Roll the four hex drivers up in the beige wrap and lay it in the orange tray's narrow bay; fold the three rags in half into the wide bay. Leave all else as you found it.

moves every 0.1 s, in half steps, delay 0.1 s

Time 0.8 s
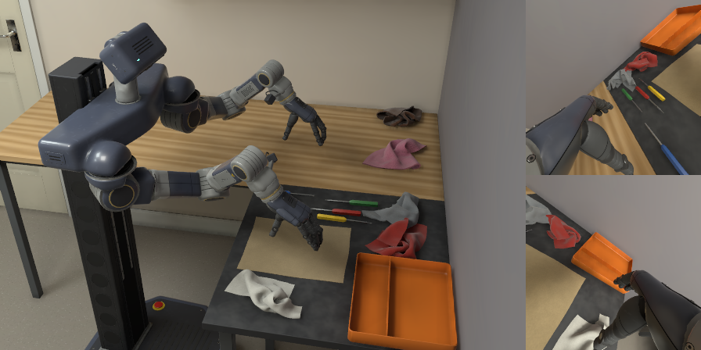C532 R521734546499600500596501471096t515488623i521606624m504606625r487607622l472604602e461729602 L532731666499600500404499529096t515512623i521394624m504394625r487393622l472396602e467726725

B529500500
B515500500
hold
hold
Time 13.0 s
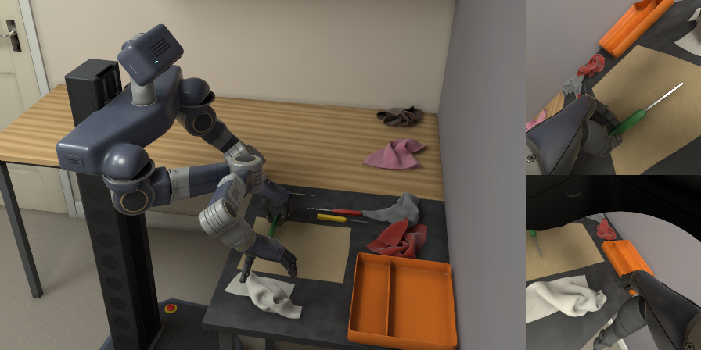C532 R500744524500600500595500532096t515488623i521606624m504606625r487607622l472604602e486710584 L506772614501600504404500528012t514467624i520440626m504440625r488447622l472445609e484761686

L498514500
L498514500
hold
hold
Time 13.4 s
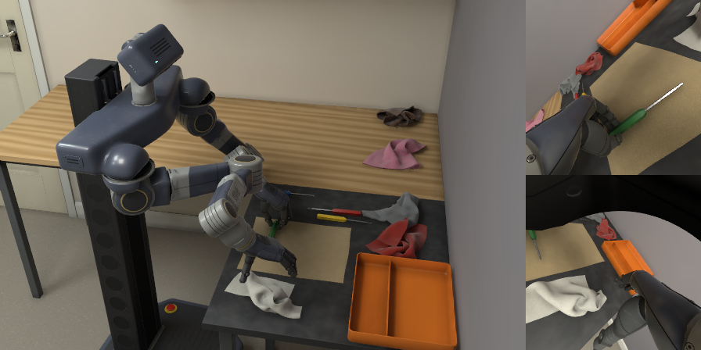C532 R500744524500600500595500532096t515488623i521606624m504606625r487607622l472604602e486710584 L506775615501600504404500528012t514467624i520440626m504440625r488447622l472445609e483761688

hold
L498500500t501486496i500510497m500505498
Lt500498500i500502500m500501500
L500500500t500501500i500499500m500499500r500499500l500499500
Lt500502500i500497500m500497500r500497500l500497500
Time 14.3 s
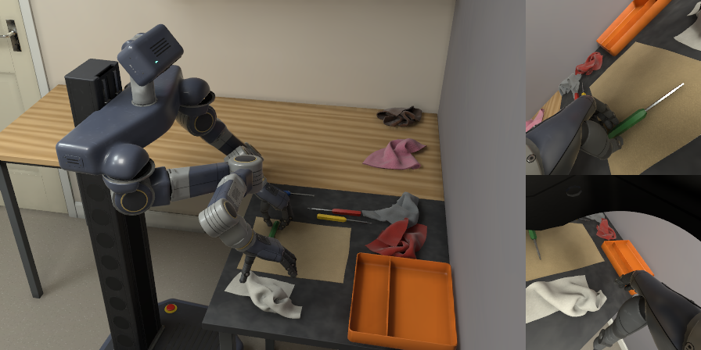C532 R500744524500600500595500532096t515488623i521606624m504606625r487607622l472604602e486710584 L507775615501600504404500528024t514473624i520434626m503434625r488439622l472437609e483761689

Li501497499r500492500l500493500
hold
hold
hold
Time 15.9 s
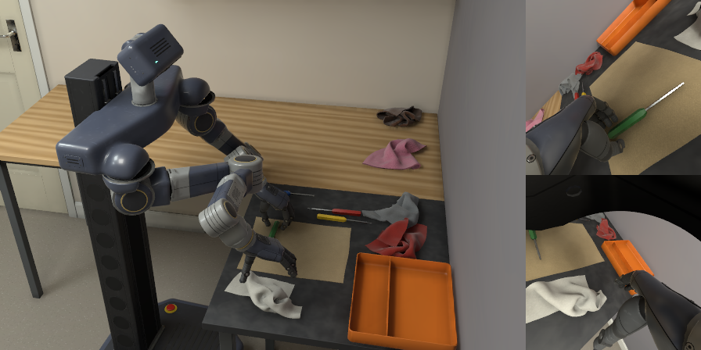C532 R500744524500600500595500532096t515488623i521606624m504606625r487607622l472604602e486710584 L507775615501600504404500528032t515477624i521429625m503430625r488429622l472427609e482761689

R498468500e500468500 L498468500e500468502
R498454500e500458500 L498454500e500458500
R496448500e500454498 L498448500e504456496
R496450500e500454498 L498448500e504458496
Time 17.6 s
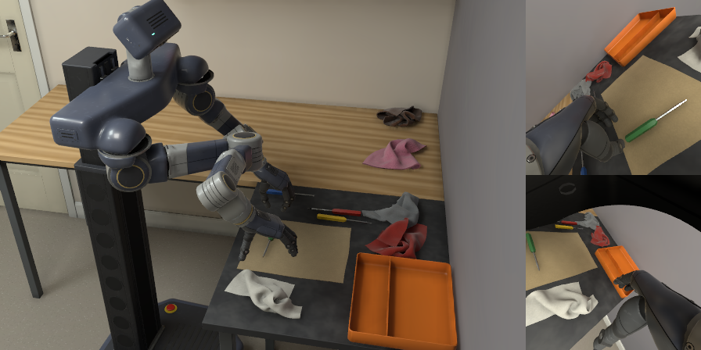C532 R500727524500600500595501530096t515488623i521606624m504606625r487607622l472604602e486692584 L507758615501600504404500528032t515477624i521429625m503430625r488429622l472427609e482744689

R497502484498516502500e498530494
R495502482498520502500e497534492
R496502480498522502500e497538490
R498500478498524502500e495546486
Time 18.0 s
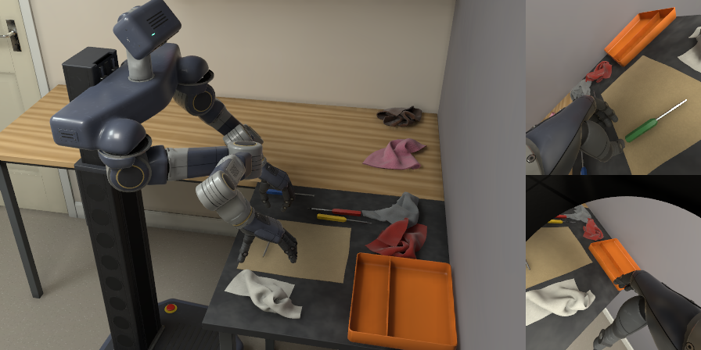C532 R499727520498600499598502518096t515488623i521606624m504606625r487607622l472604602e485699582 L507758615501600504404500528032t515477624i521429625m503430625r488429622l472427609e482744689

R498502478498528502500e491550485
R500502476498530502500e487556483
R502502478498530500500e484562479
R502504480498530498500e480564478
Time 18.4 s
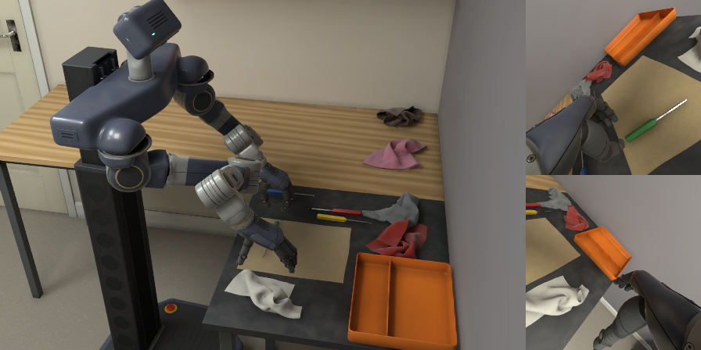C532 R499728515495600498600504498096t515488623i521606624m504606625r487607622l472604602e483710579 L507758615501600504404500528032t515477624i521429625m503430625r488429622l472427609e482744689

R503506482498532498500e474568478
R505506486500532496500e470568476
R507510492500530494500e462570475
R508514499502528494500e456570475
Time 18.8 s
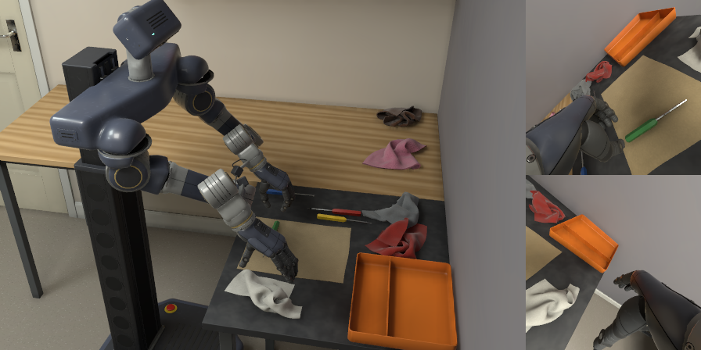C532 R501729511496600498596503474096t515488623i521606624m504606625r487607622l472604602e478724574 L507758615501600504404500528032t515477624i521429625m503430625r488429622l472427609e482744689

R510518507507528492500e450570474
R509524513509526493500e442568474
R510530521511524493500e434566473
R520528534513520489500e432560471
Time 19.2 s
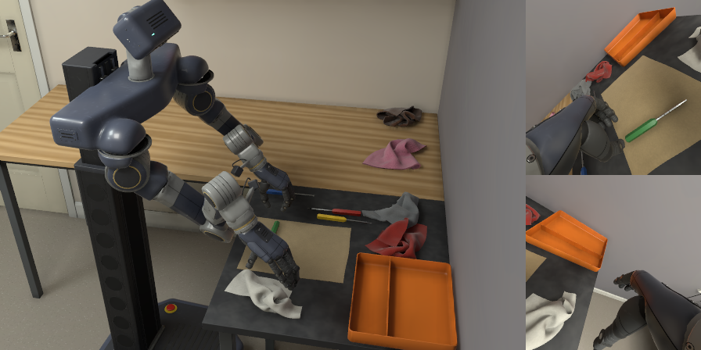C532 R503733513501600502589500454096t515488623i521606624m504606625r487607622l472604602e467740568 L507758615501600504404500528032t515477624i521429625m503430625r488429622l472427609e482744689

R538506549516508479500e442548466
R564460561513488467500e473522458
R579414566505466458500e508496450
R575386566495452458500e531478440
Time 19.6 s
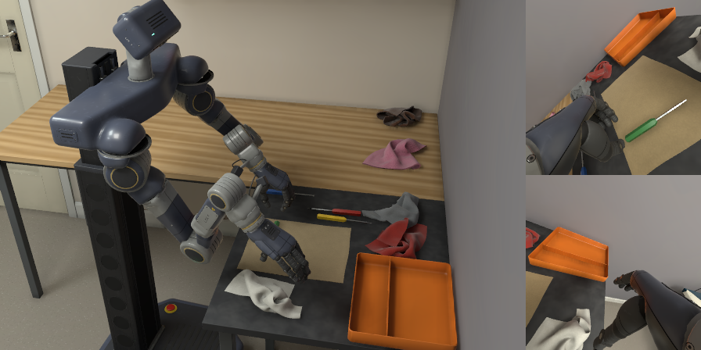C532 R513733523516598511586492450096t515488623i521606624m504606625r487607622l472604602e456750560 L507758615501600504404500528032t515477624i521429625m503430625r488429622l472427609e482744689

R559378565489448461500e535470430
R541386563485448465500e532466424
R522406556480450472500e520466417
R505436538475456480500e505470412
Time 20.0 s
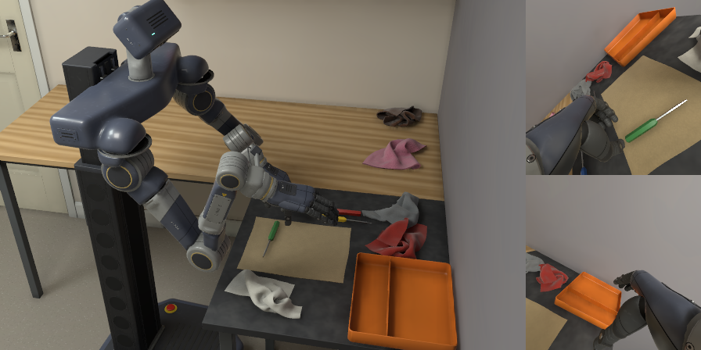C532 R527709538538591515592464487096t515488623i521606624m504606625r487607622l472604602e463743546 L507758615501600504404500528032t515477624i521429625m503430625r488429622l472427609e482744689

R493470514473466490500e485478411
R485498489474476498500e468484415
R480518474476482504500e456490422
R478530468475486506500e449492430
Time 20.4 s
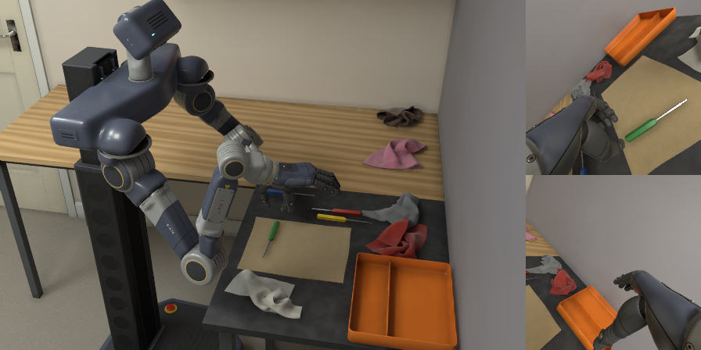C532 R528701543541591510589458516096t515488623i521606624m504606625r487607622l472604602e460738527 L507758615501600504404500528032t515477624i521429625m503430625r488429622l472427609e482744689

R474538468479488508500e445492438
R470542470483488513500e442492441
R468546471487488515500e440492447
R466550473489490515500e437492455
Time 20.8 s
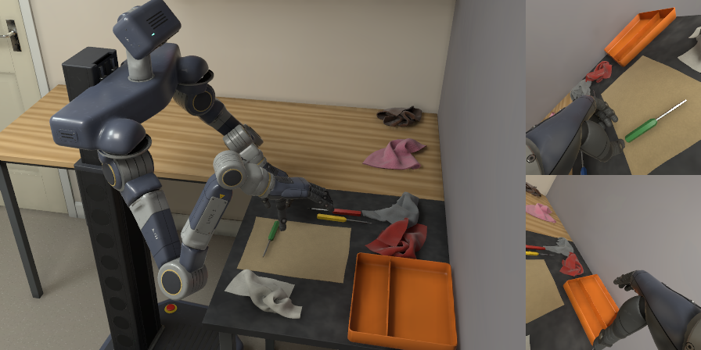C532 R522710535534594497589469534096t515488623i521606624m504606625r487607622l472604602e448737512 L507758615501600504404500528032t515477624i521429625m503430625r488429622l472427609e482744689

R464550475491490515500e439492461
R462550477495490516500e440492467
R461548479499492518500e442492472
R461546481501494516500e444490478
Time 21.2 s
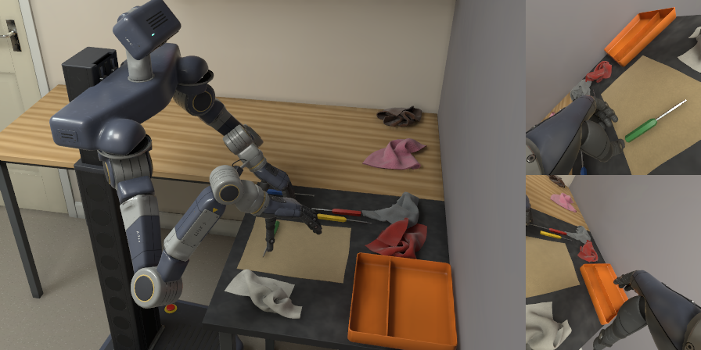C532 R514722529523597493589482542096t515488623i521606624m504606625r487607622l472604602e434736504 L507758615501600504404500528032t515477624i521429625m503430625r488429622l472427609e482744689

R461544483501496514500e445492482
R461542487503496514500e449494486
R463536489503496514500e455492489
R467532491503496512500e460492493
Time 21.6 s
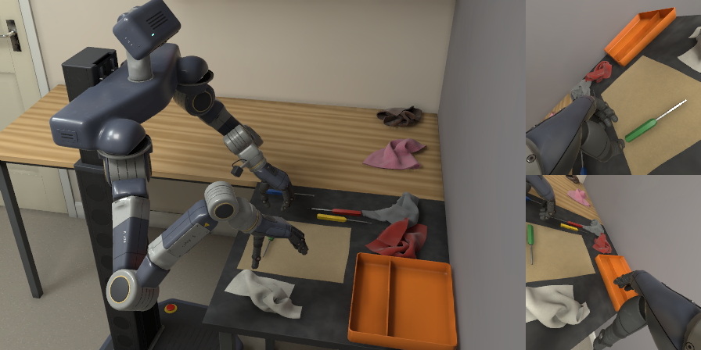C532 R505732525511599494589492546096t515488623i521606624m504606625r487607622l472604602e422734500 L507758615501600504404500528032t515477624i521429625m503430625r488429622l472427609e482744689

R468528494505498510500e464494495
R472524496505500508500e468496498
R476520498504498506500e474496498
R480516498504498506500e480496498
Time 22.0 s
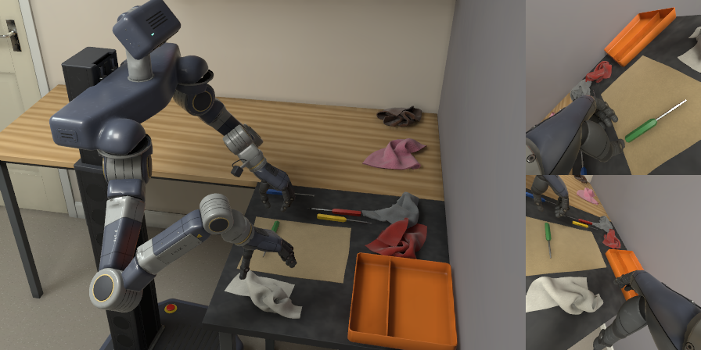C532 R498739523504600498588498547096t515488623i521606624m504606625r487607622l472604602e413733499 L507758615501600504404500528032t515477624i521429625m503430625r488429622l472427609e482744689

R486510499e486496497
R490506499502500502500
R494502502
hold
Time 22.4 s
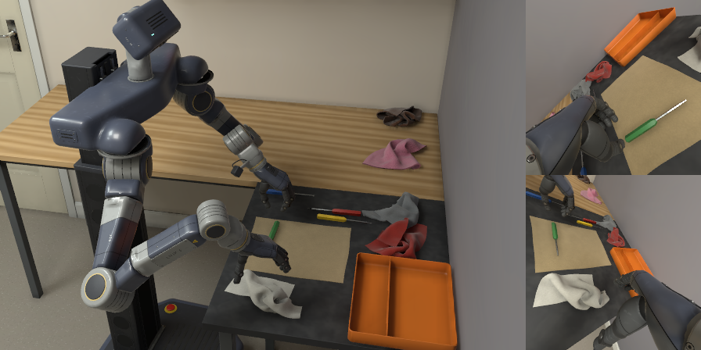C532 R495742523501600500588500548096t515488623i521606624m504606625r487607622l472604602e409733498 L507758615501600504404500528032t515477624i521429625m503430625r488429622l472427609e482744689

hold
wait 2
R500498504
hold
hold
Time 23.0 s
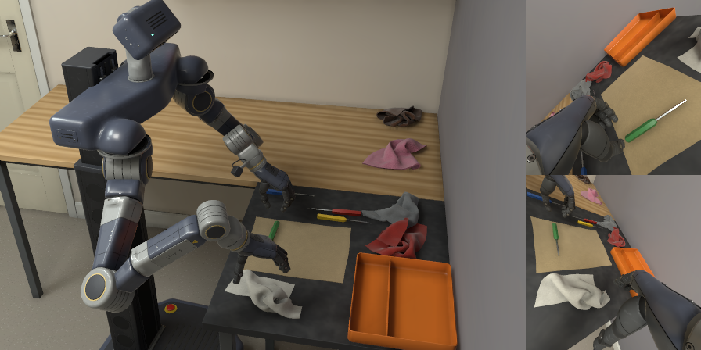C532 R495742523500600500588500548096t515488623i521606624m504606625r487607622l472604602e409733498 L507758615501600504404500528032t515477624i521429625m503430625r488429622l472427609e482744689

R498498502
hold
L498500504
L499500516498514500500
L498500532498530500500
L497500540500536500500
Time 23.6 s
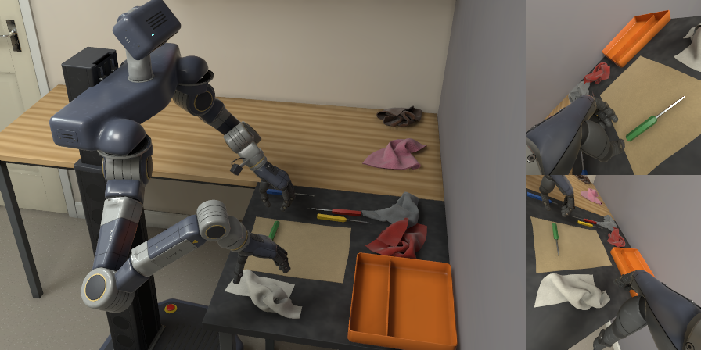C532 R495742523500600500588500548096t515488623i521606624m504606625r487607622l472604602e410733498 L507758617502600504406500535032t515477624i521429625m503430625r488429622l472427609e481743692

L497500540500536500500
L497500538500536500500
L495500536500534500500
L495500536500534502500
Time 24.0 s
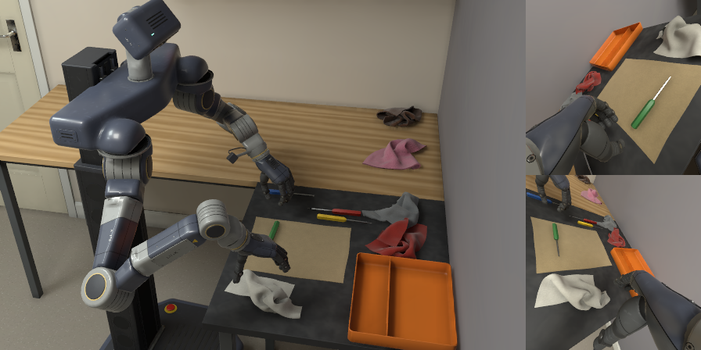C532 R495742524500600500588500548096t515488623i521606624m504606625r487607622l472604602e410733498 L506758625503600504419500559032t515477624i521429625m503430625r488429622l472427609e471733711

L495500536498534502500
L497502536498532500500e456434551
L497504536500530500500
L495504534500530500500
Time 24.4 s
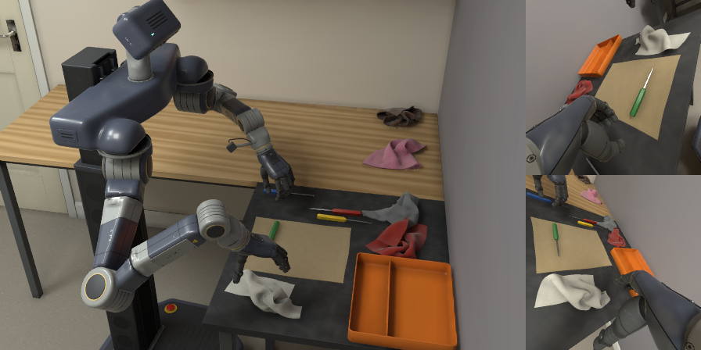C532 R495742524500600500588500548096t515488623i521606624m504606625r487607622l472604602e410733498 L506759633503600502437500578032t515477624i521429625m503430625r488429622l472427609e460720723

L495502534500530500500
L495502534500528500500
L496502532500528500500
L496504532500528502500
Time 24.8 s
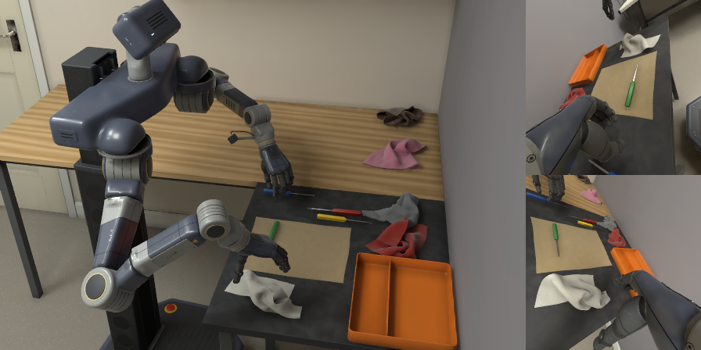C532 R495742524500600500588500548096t515488623i521606624m504606625r487607622l472604602e410733498 L505759640504600502455500589032t515477624i521429625m503430625r488429622l472427609e454707729

L496504532500526500500
L496504530498526500500
L494506530500526500500
L494506530500526500500
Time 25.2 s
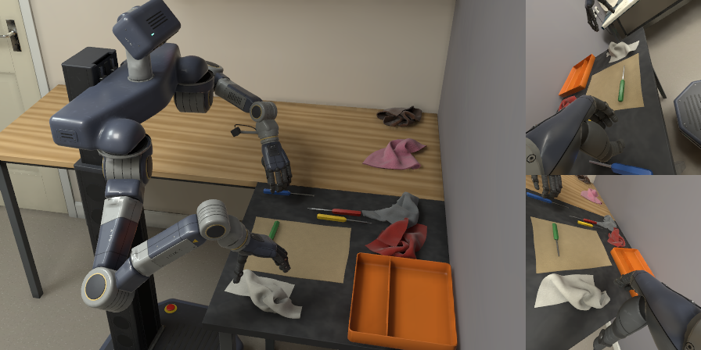C532 R495742524500600500588500548096t515488623i521606624m504606625r487607622l472604602e410733498 L504760647504600500474501597032t515477624i521429625m503430625r488429622l472427609e449702731

L496506530500526500500
L496506530500524500500
L494506530500522500500
L494506528500522500500
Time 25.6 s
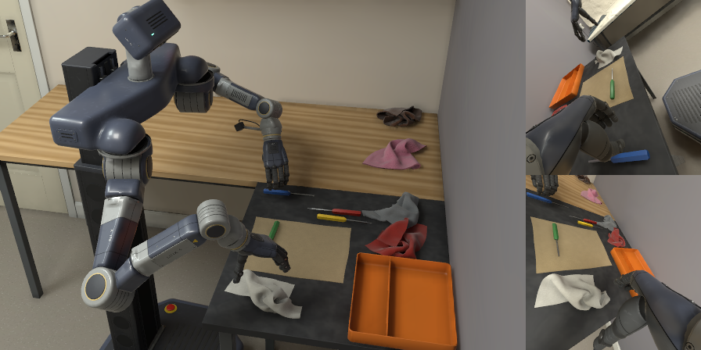C532 R495742524500600500588500548096t515488623i521606624m504606625r487607622l472604602e410733498 L504762652504600500491501600032t515477624i521429625m503430625r488429622l472427609e447702731

L494508528500522500500
L494514530502522500500e506498498
L494522530502522500500e506498500
L494528526500520500500
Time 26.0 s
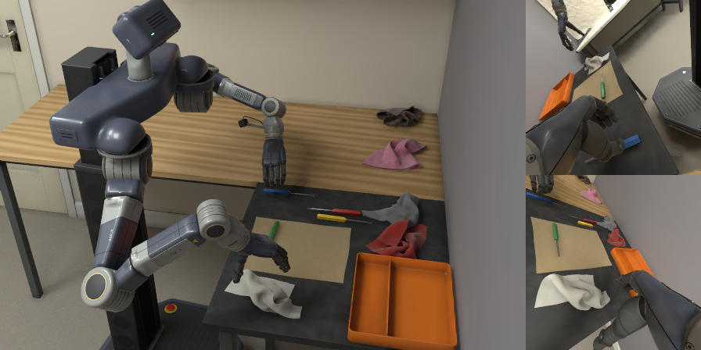C532 R495742524500600500588500548096t515488623i521606624m504606625r487607622l472604602e410732498 L502765659504600499510500599032t515477624i521429625m503430625r488429622l472427609e446703731

L494528520500516500500
L495526512
L498524504
L500520500500500500500
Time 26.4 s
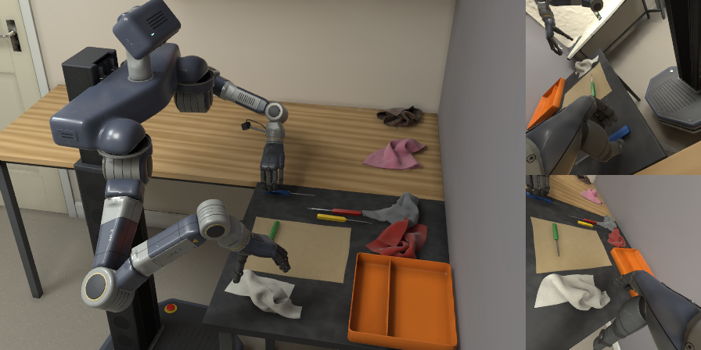C532 R495742524500600500588500548096t515488623i521606624m504606625r487607622l472604602e410733498 L502771663504600499519501598032t515477624i521429625m503430625r488429622l472427609e446705731

L498520500
L498518502
L498516500
L498510500
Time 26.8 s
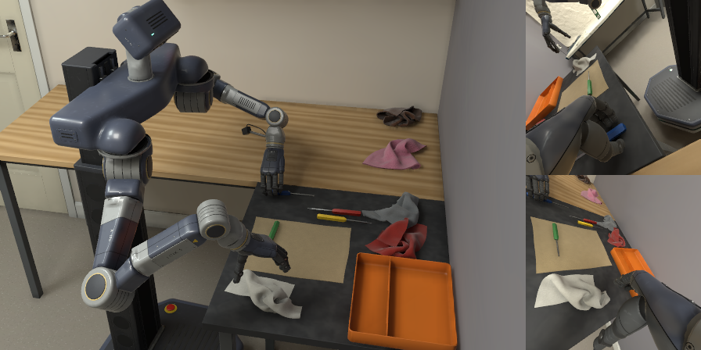C532 R495742524500600500588500548096t515488623i521606624m504606625r487607622l472604602e410733498 L502775663503600499519501598032t515477624i521429625m503430625r488429622l472427609e446707730

hold
hold
Lt500495500i500503500m501505500r500505500l500505500
hold
Lt500495500i500503500m500505500r500505500l501505500
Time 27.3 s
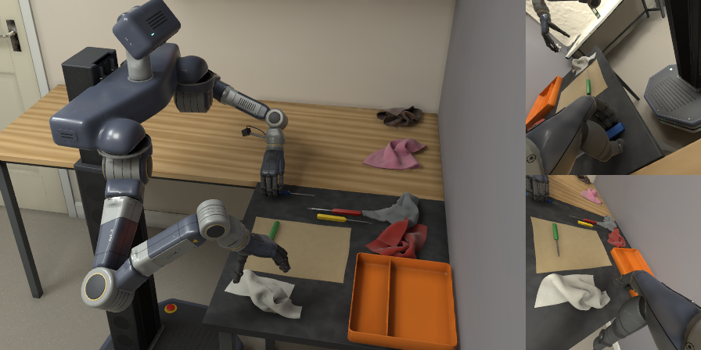C532 R495742524500600500588500548096t515488623i521606624m504606625r487607622l472604602e410733498 L502776663504600499519500598028t515475624i521431625m504433625r488432622l472430609e446708730

Lt500495500i500503500m500505500r500505500l501506500
Lt500496500i500503500m500505500r500505500l500506500
Lt500496500i500504500m500505500r500505500l500506500
Lt500496500m500505500r500505500l500506500
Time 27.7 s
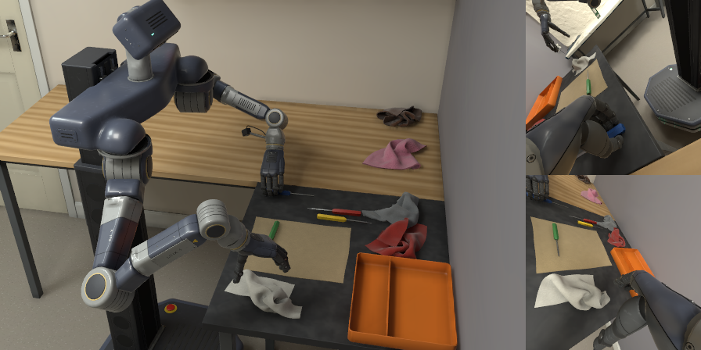C532 R495742524500600500588500548096t515488623i521606624m504606625r487607622l472604602e410733498 L502776663504600499519500598019t515470624i521434625m504438625r488438622l473436610e446708730

Lt500500499i500504501m500499500r500505500l500506500
Lt500500499i500504500r500506500l500506500
Li500505500r500501500l500505500
Li500506500
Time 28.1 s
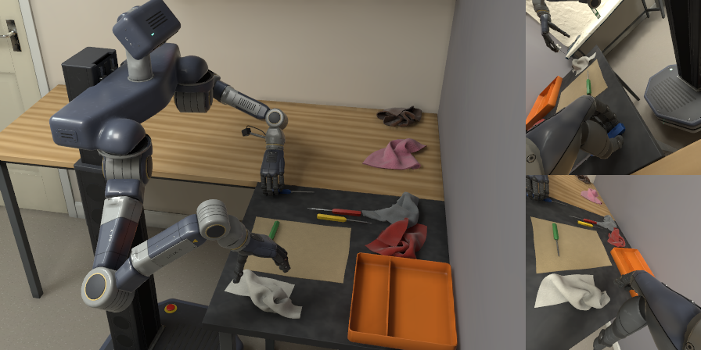C532 R495742524500600500588500548096t515488623i521606624m504606625r487607622l472604602e410733498 L502776663503600499519501598017t515471624i521439626m504438626r487444622l472445610e446708730

Lt500495499i500502499m500502499r500501499l500497500
Lt501486497i499505498m500504499
Lt502479494i499509496m500506498r500503499
Lt502479493i499511496
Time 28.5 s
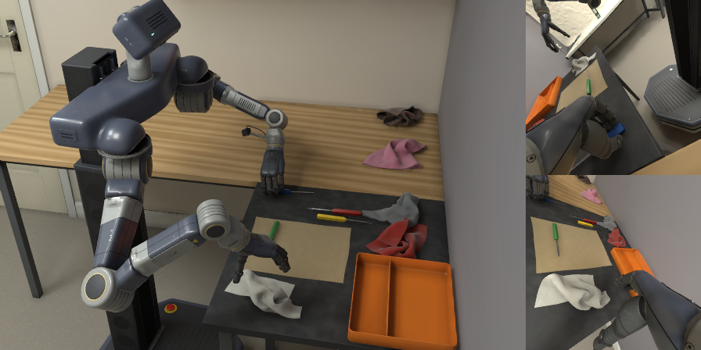C532 R495742524500600500588500548096t515488623i521606624m504606625r487607622l472604602e410733498 L502776663503600499519501598014t515469624i521440626m504440625r487444622l472443610e446708730

Lt502479493i500513496m500506498r501503499l500501500
hold
Lt501480493
Li499513495
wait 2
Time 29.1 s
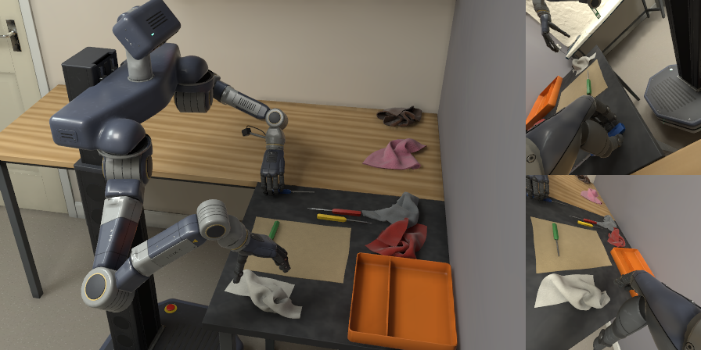C532 R495742524500600500588500548096t515488623i521606624m504606625r487607622l472604602e410733498 L502776663503600499519501598012t516468624i521440626m504441625r488444622l472444610e446708730

hold
L500484498
L500470496e508480505
L498464494
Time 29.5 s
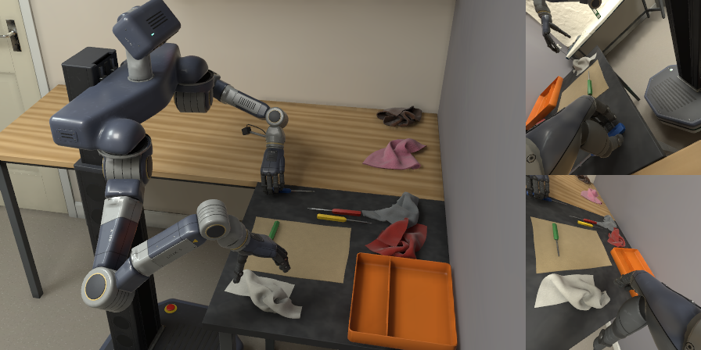C532 R495742524500600500588500548096t515488623i521606624m504606625r487607622l472604602e410733498 L502774663504600499519501598012t516468624i521440626m504441625r488444622l472444610e447708730

L499466492
L499472490
L501476488
L501480482500498500500
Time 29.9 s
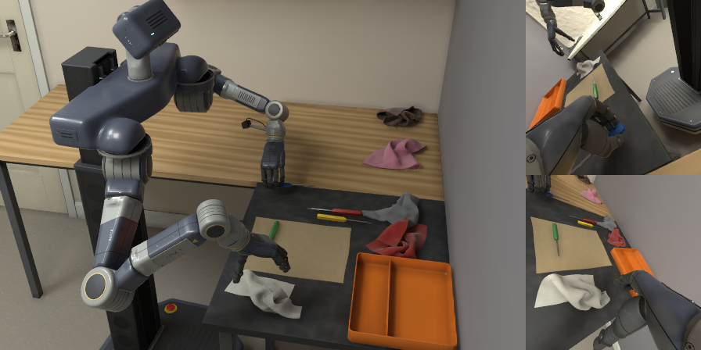C532 R495742524500600500588500548096t515488623i521606624m504606625r487607622l472604602e410732498 L502767661504600499519500598012t516468624i521440626m504441625r488444622l472444610e448704731

L502482478500494500500
L502484470500488500500
L503484462500484500500
L505486456500478500500e522492500
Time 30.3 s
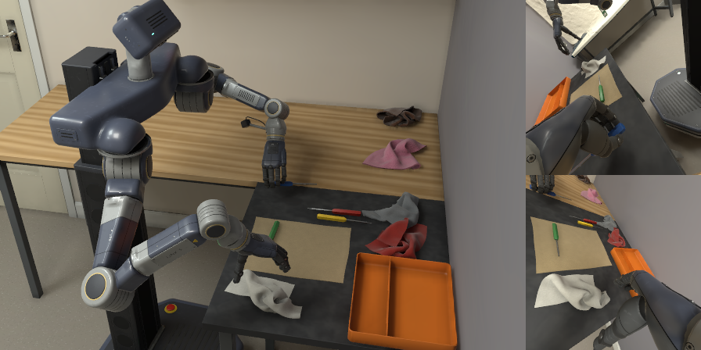C532 R495742524500600500588500548096t515488623i521606624m504606625r487607622l472604602e410732498 L503764655503600499513500599012t516468624i521440626m504441625r488444622l472444610e450703731

L506486450500474500500
L506488444500472500500
L507488440500468498500
L505488438500464498500
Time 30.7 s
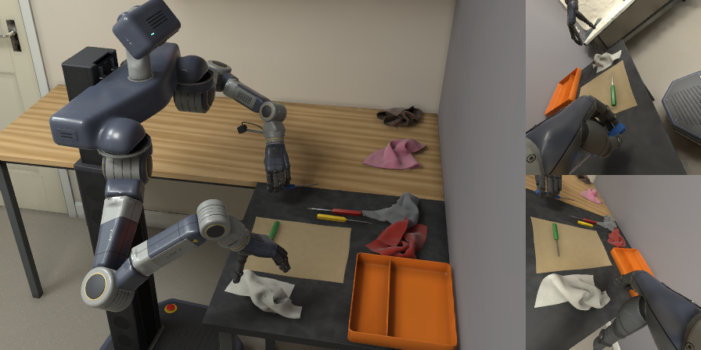C532 R495742524500600500588500548096t515488623i521606624m504606625r487607622l472604602e410732498 L505761644503600501493500600012t516468624i521440626m504442625r488444622l472444610e457702730

L503490436500464500500
L503492434500464500500
L503492432498462500500
L503492432498462498500
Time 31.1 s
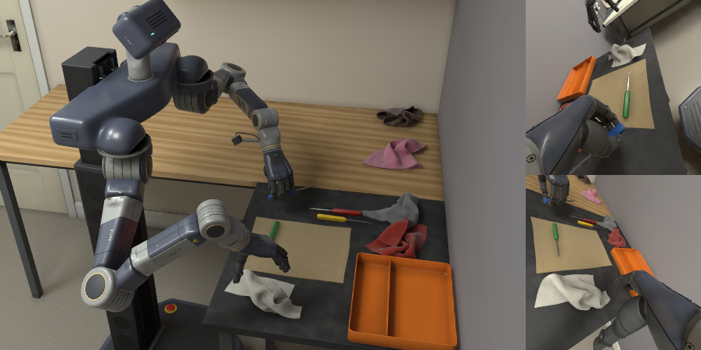C532 R495742524500600500588500548096t515488623i521606624m504606625r487607622l472604602e410732498 L506759631503600502470499595012t516468624i521440626m504442625r488444622l472444610e469703727

L503492434500464498500
L503494438500464500500t500479493r500502499
L501496440498466500500
L498500444500470498500e562546422
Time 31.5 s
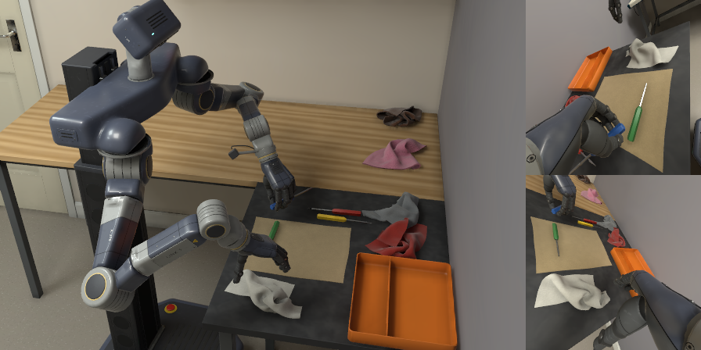C532 R495742523500600500588500548096t515488623i521606624m504606625r487607622l472604602e410732498 L507758615502600502442499582012t516468624i521440626m504441625r488444622l472444610e484716715

L496502446500470498500e559540416
L494504443500470500500e549540411
L494508443500472500500e541536407
L494512443500472498500e533532408
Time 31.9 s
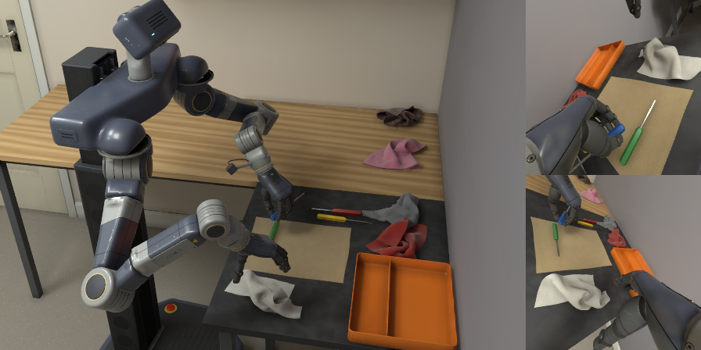C532 R495742523500600500588500548096t515488623i521606624m504606625r487607622l472604602e410732498 L506759602502600503425499566012t515468624i521440626m504441625r488444622l472444610e496726697

L492514443500472498500e527528408
L492516443500472500500
L492518443500472500500
L490520443500472498500
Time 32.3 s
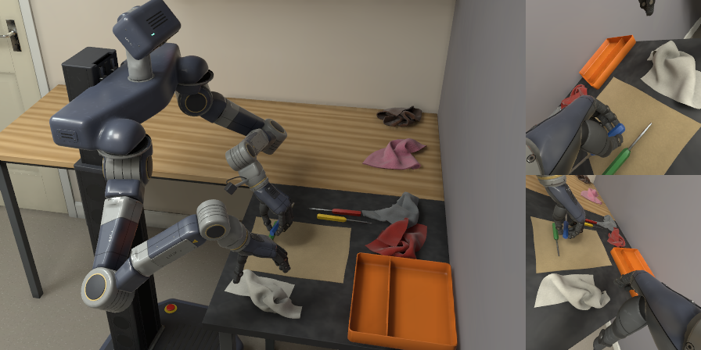C532 R495742523500600500588500548096t515488623i521606624m504606625r487607622l472604602e410733498 L505762589501600504413499549012t515468624i521440626m504441625r488444622l472444610e502732676

L490522443498472498500
L490522445498472500500e496508417
L490522449500474500500e496502423
L492514467500484498500
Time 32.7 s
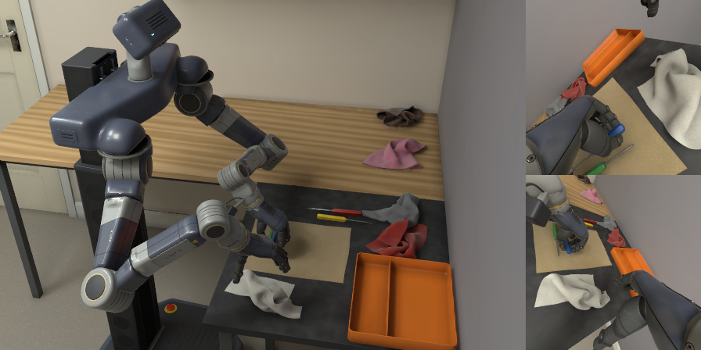C532 R494742523500600500588500548096t515488623i521606624m504606625r487607622l472604602e410733498 L503767577500600504404499529012t515468624i521440626m504441625r488444622l472444610e502736657

hold
hold
hold
hold
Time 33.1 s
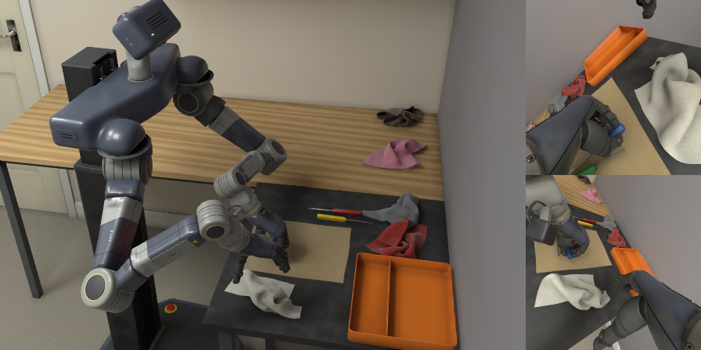C532 R495742523500600500588500548096t515488623i521606624m504606625r487607622l472604602e410733498 L503769574501600504403500524012t515468624i521440626m504441625r488444622l472444610e501736651

hold
L500498502
hold
L500498504
hold
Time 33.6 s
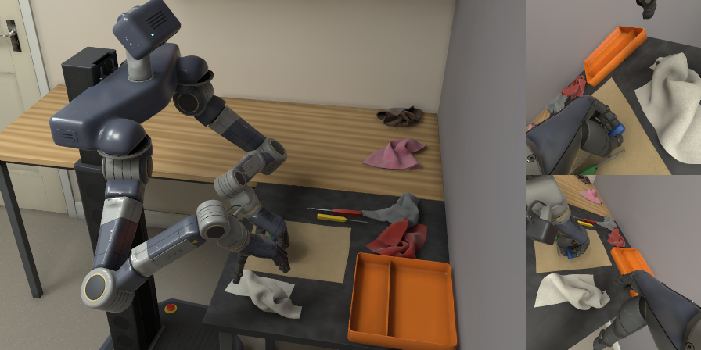C532 R494742523500600500588500548096t515488623i521606624m504606625r487607622l472604602e409733498 L503769574501600504403500524012t515468624i521440626m504441625r488444622l472444610e501736651

hold
hold
L498504502502506500500
L496508502502510500500
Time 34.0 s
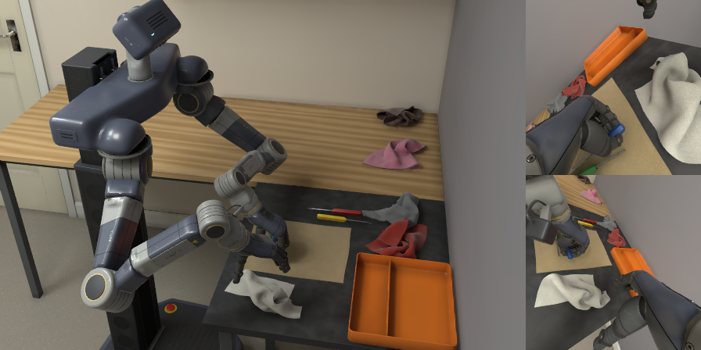C532 R495742523500600500588500548096t515488623i521606624m504606625r487607622l472604602e409733498 L503769574501600504403500525012t515468624i521440626m504441625r488444622l472444610e501736651

L496510502502510500500
L496510502502510500500
L496510502t500479493m501506497
L496510502500504500500
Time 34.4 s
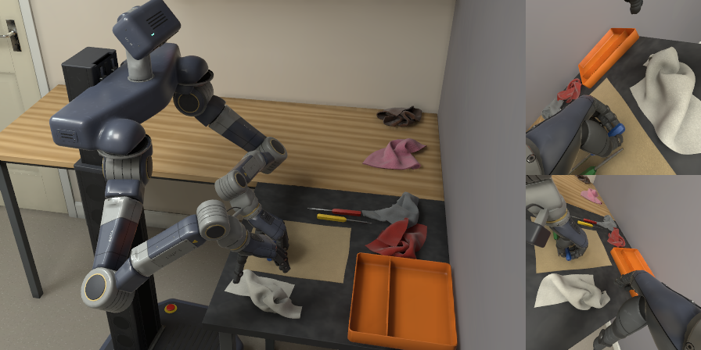C532 R495742523500600500588500548096t515488623i521606624m504606625r487607622l472604602e409733498 L502771574501600506405499532012t515468624i521440626m504441625r488444622l472444610e501736653

L498510502
L500510502
L500512502
L500512502
